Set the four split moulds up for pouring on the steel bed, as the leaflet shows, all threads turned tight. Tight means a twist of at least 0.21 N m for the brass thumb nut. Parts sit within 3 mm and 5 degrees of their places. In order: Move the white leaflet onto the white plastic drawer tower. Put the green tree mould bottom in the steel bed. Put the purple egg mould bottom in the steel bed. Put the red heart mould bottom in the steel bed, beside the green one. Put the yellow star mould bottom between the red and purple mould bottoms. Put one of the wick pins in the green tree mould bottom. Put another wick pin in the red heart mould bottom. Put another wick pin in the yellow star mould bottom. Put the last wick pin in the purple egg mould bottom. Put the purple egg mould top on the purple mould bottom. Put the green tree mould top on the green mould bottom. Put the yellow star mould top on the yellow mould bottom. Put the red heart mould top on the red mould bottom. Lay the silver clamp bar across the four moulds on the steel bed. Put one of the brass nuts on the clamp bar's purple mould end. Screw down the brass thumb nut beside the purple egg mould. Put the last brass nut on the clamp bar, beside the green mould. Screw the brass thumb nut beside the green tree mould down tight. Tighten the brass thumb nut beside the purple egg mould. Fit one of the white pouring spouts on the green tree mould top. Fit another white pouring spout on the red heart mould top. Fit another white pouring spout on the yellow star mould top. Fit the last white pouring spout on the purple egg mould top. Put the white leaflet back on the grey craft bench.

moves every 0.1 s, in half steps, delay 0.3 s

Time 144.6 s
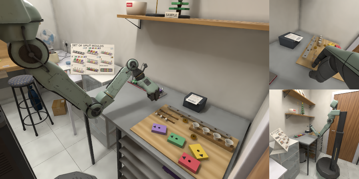C530 R538631451524594522567501426005t520539649i521573651m508553589r487549580e445628416

R531502422
R524508445
R514510464
R506510483
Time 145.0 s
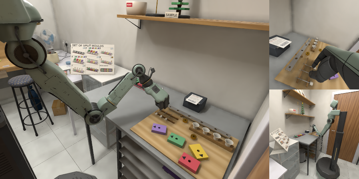C530 R547629428525594523567501426005t520539649i521573651m508553589r487549580e448630406

R501510495
hold
R500502500
hold
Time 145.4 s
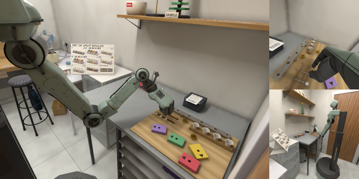C530 R551631419525594523567500426005t520539649i521573651m508553589r487549580e449630401

hold
hold
R500514500
R500532500502498499500
R502544499
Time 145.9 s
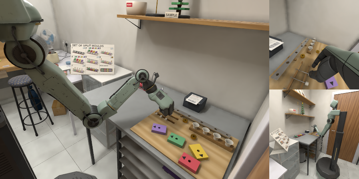C530 R551632419525594523567500426005t520539649i521573651m508553589r487549580e448631401

R501546497
R500538500
R498526501
R498516501
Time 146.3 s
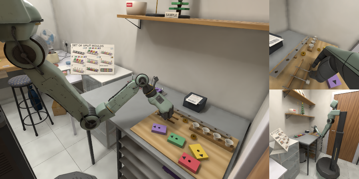C530 R551640419525594523567500426005t520539649i521573651m508553589r487549580e445632400

R500510500
R500506500
hold
hold
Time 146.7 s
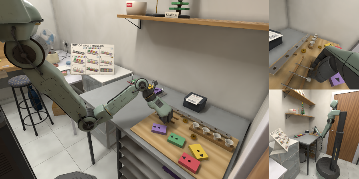C530 R551645419525594523567500426005t520539649i521573651m508553589r487549580e442634399

hold
Rt500504500i501495500
Rt500505500i501493500
Rt500505500i501493500
Rt499501499i500497499
Rt500505498i501494497m500500498r500500498
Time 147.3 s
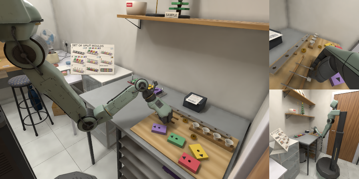C530 R551645419525594523567500426004t520540649i521573651m508553589r487549580e442634399

Rt500506498i501494497m500499496r500500496
R499490505i501493498
R495476512i501494499m500500496r500500496
R489470534m500500496r500500497
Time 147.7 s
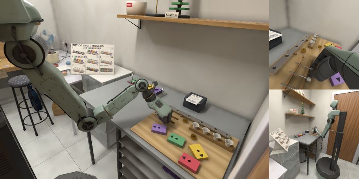C530 R551645419525594523567500426000t520542649i521569651m508553589r487549579e442634399

R479474563498500501500m500500496r500501497
R470482589498502501500
R465490603m500501498r500501498
R463496611
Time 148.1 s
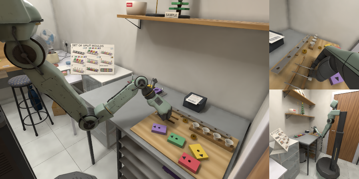C530 R550641423526594524567500426000t519542649i522569651m508552584r487549574e443633401

R461498612499500503500
R463498611
R464498613
R463498611501502502500
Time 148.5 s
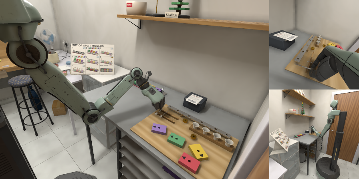C530 R543639444526594522567499425000t519542649i522568651m508553581r487550572e443631410

R461498612
R461498612498500501500
R463498611498500501500
R463496611
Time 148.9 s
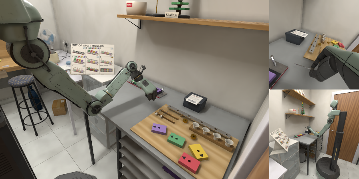C530 R534638469525594522566500425000t519542649i522568651m508553581r487550571e443626423

R463496611501500502500
R463498611501500502500t502506498
R462498610501500502500
R465500601501500502500
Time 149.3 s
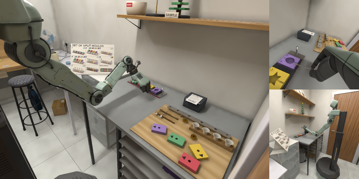C530 R526638494525595520565499424000t519542649i522568651m508553581r487550571e442618438

R472502583
R479504563
R487506542
R492508523500500500500
